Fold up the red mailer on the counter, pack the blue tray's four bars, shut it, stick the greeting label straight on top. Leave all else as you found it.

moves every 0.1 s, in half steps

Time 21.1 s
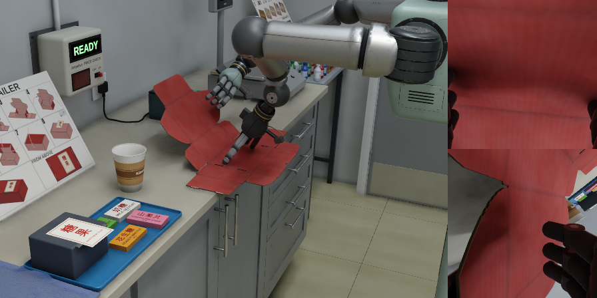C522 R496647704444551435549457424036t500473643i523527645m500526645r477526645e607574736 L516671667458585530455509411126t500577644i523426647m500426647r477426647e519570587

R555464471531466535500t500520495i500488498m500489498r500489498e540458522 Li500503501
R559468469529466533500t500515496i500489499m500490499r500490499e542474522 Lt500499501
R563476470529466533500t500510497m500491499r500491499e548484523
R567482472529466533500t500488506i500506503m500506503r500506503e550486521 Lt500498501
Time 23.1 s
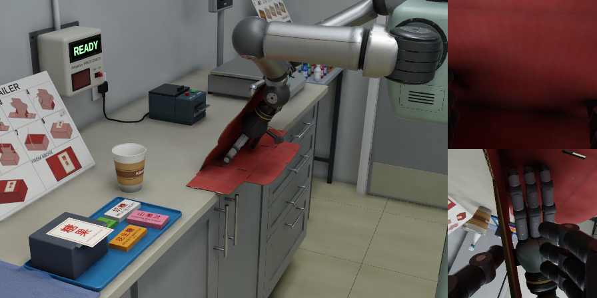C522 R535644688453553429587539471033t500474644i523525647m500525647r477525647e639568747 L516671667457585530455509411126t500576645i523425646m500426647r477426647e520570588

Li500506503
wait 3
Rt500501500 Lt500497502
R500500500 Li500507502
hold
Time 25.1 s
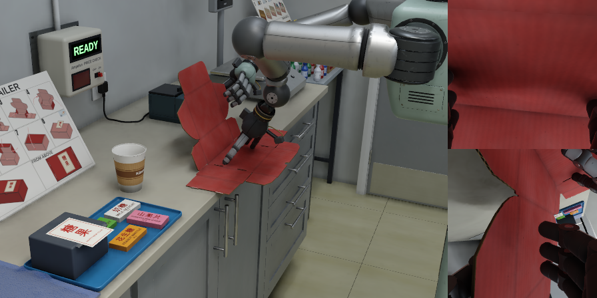C522 R506643703447551432567476429034t500474645i523525647m500525647r477525647e619576742 L516671667457585530456509411126t500576645i523426646m500426647r477426647e520570588

R508514567484522480500
R529512579486518483500
R537510572489512487500 L501506494
R522504540e508494501 L495488487492500497500
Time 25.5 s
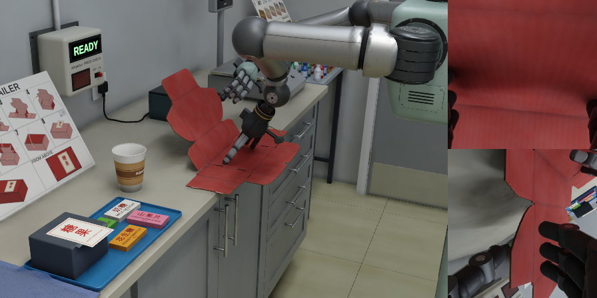C522 R510646721445551434549457425034t500474645i523525647m500525647r477525647e622579743 L516671667457585530456509411126t500575645i523425646m500426647r477426647e520570588

R507500509500502498500e498494500 L478474476487500489500t500497501i500509504
L448476453476498474500t500501499i500503501
L435490440471496463500t500502499i500496499
L446504457479496468500t500503499i500494498
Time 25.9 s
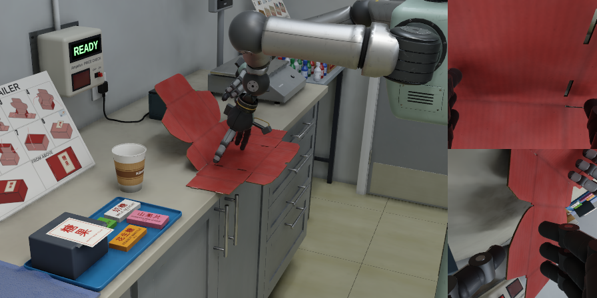C522 R510646722445552435548456424034t500474645i523525647m500525647r477525647e623578743 L509668660470594518457503410126t500573646i523432649m500426647r477426647e518566582

L464518479488496481500i500495498e503506510
L483524492493498493500e504514516
L494522499i500498499e503518512
L500524496e503514510
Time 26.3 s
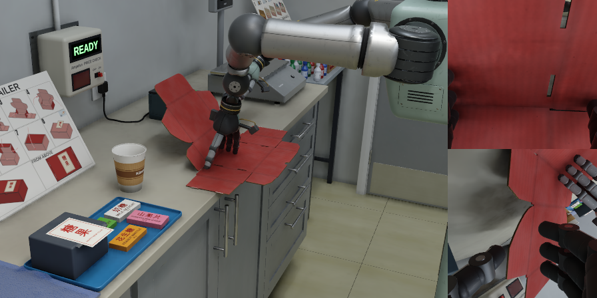C522 R511646722445552435548456424034t500474645i523525647m500525647r477525647e623577743 L502671656482598510458501409126t500576645i523425646m500426647r477426647e518568582

L501528494e505516514
L502526496i500502501e504516516
Li500505503e506514521
L504522500i500506503
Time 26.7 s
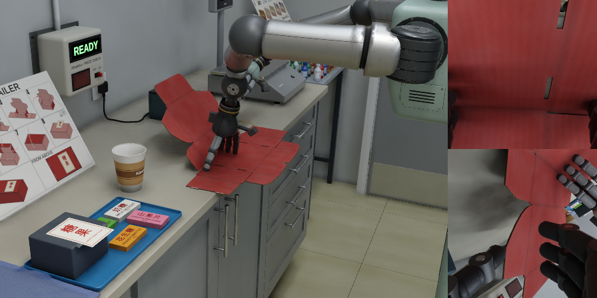C522 R511646721445552435548456424034t500474645i523525647m500525647r477525647e622577743 L501672656483598512458503409126t500576645i523422645m500426647r477426647e517568581

R500502500 Lt500499500
R498504504498504498500t500502500i500497500m500498500r500498500 Li500507503
R493520509493512487500t500504500i500495500m500495500r500495500
R489536515488518477500i500495500 Lt500498501i500508503
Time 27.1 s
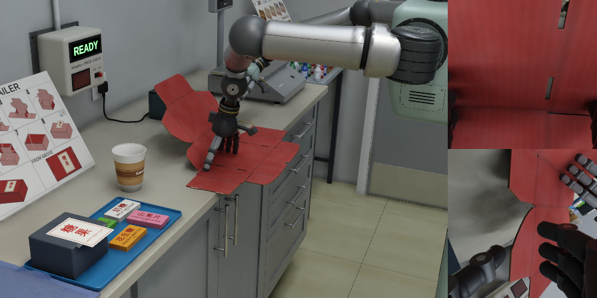C522 R510648723444553436543452423031t500475645i523522647m500523647r477523647e621579742 L501672656483598512458504409126t500577644i523423645m500426647r477426647e517569581

R484542519488522475500t500504500i500495500m500495500r500495500 Lt500497501
R486542521488524475500t500504500i500495500m500495500r500495500 Li500509504
R486542519488524475500t500504500i500495500m500495500r500495500
R486542517486522475500t500504500i500495500m500495500r500495500 Lt500496502
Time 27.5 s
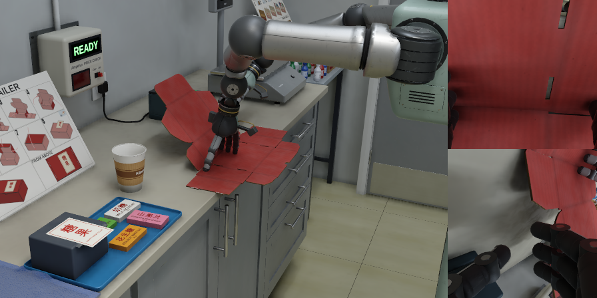C522 R507657727444557440522440423021t500479645i523517647m500518647r477518647e615583739 L501672656484598512458504409126t500577644i523423645m500426647r477426647e517569581

R487536513484522476500t500504500i500495500m500495500r500495500 Lt500496502i500510504
R487534507482522478500t500504500i500495500m500495500r500495500 Lt500495502
R488530499480520482500t500504501i500494500m500495500r500495500 Li500511504
R489526493475518484500t500504501i500494500m500495500r500495500 Lt500495502
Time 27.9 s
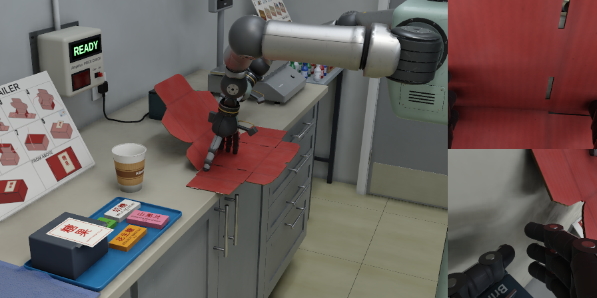C522 R504666729445558440497427432010t500484645i523511647m500511647r477511647e609589735 L501672656484598512458504409126t500577644i523423646m500426647r477426647e517569581

R489522487475516484500t500504500i500494500m500495500r500495500 Lt500495503i500512505
R490518479475514484500t500506500i500495500m500495500r500495500 Lt500494503
R489512469478510482500t500506500m500495500r500495500 Li500513505
R494508461484502480500t500505500m500497500r500497500
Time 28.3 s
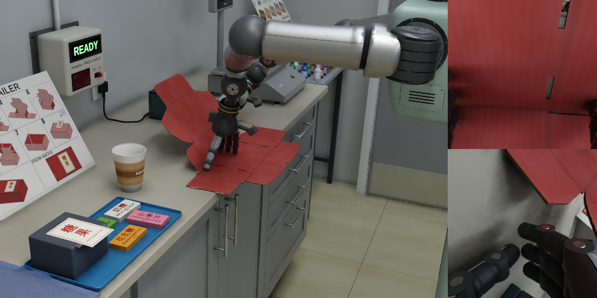C522 R502670724446554436480417447000t500489645i523505647m500506647r477506647e603595730 L501672656484598512458504409126t500577645i523424646m500426647r477426647e517569581

R506504462488494477500t500502500m500499500r500499500 Li500514504
R521502470492488475500t500507497i500496498m500495498r500496498 Lt500494502
R535500473498484478500t500515492i500493496m500491496r500492496
R542498476501482484500t500513493i500494497r500493497 Lt500493503i500515505
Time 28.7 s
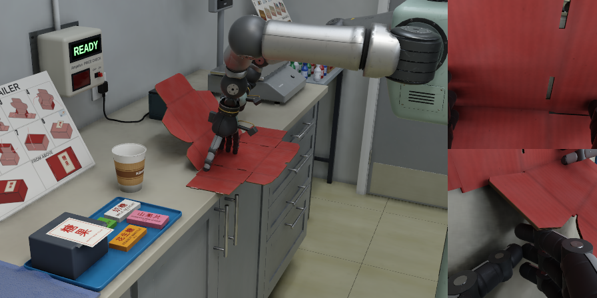C522 R506670717461558429469419450000t500493644i523501645m500506647r477501645e596592725 L501672656484598512458504409126t500577644i523424645m500426647r477426647e517569581

R548502476504482496500t500505498i500499500m500495498r500499500 Lt500493503
R549504472506484505500t500499500i500504502m500496499r500504502 Li500516506
R547502468506490505500i500504502m500496499
R542498464504494502500 Lt500493503i500517506
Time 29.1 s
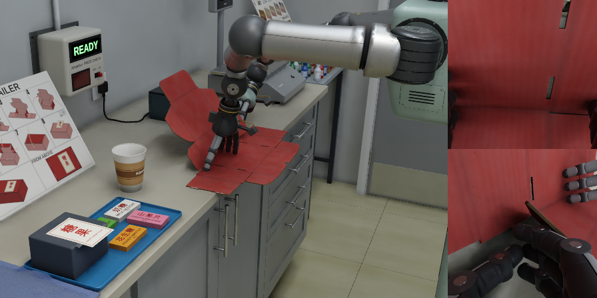C522 R516671711468561427475421444000t500492644i523501645m500506648r477501645e605589732 L501672656483598512458504409126t500576645i523424646m500426647r477426647e517569581

R536498459506498499500
R528498454513500495500t500502499 Lt500493503
R521496452519500492500 Li500517506
R512496453523500490500e505472507
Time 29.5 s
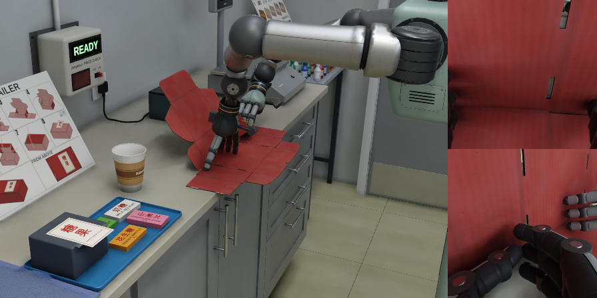C522 R523670702471568433473427437000t500491644i523501646m500506648r477502646e614586738 L502672656484598512458504409126t500576645i523424646m500426647r477426647e517569581

R506496456527500488500 Lt500493502i500518506
R502496462529500487500
R495496463532500485500
R493498465534500485500 Li500519505
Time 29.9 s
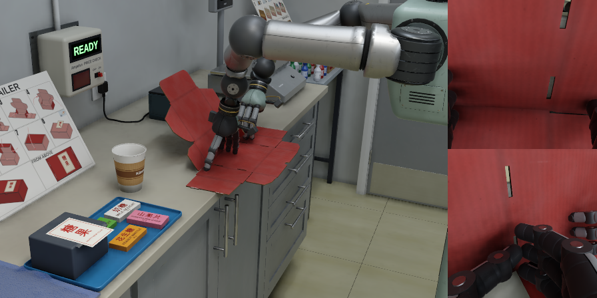C522 R524670694478584450467445423000t500491644i523502646m500506648r477501645e609580737 L502672656484598512458504409126t500575645i523425646m500426647r477426647e517569581

R489496467534500485500
R485496468534500485500
R479498468532498485500
R475498472527498486500 Li500519506
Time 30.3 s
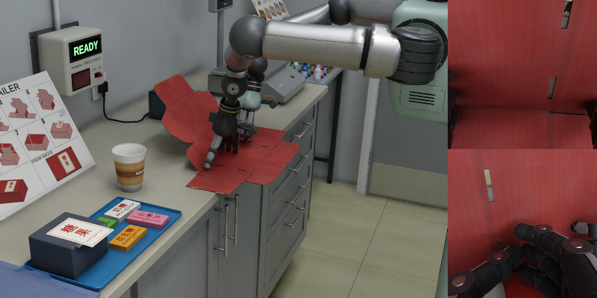C522 R521670688488595472463470412000t500491644i523502646m500506648r477500645e596574728 L502672656484598512458504409126t500575645i523425646m500426647r477426647e517569581

R470498481519500494500
R479498490508500497500 Lt500494503
R514498499502500498500
R546498506498500502500
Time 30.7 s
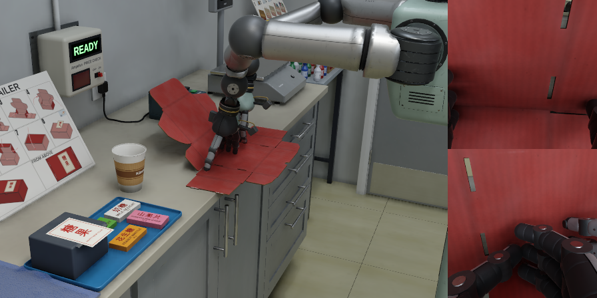C522 R519669685492598480462479410000t500491644i523502646m500506648r477501645e590572723 L502672656484598512458504409126t500575645i523425646m500426647r477426647e517569582

R556500523492500503500e554496549
R555500539486500505500 Lt500495502i500520506
R551498553481500508500
R552498563479500510500
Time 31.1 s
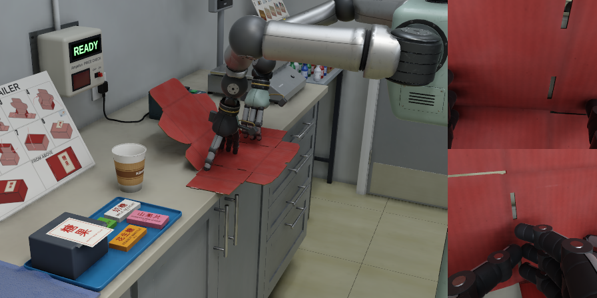C522 R529669691488596473462471412000t500491644i523502646m500506648r477502646e605572735 L502672656484598512458504409126t500575646i523425646m500426647r477426647e517569581

R557498562481498514500
R562496548486498521500
R566496528496498526500 Lt500496501
R571496513503498530500
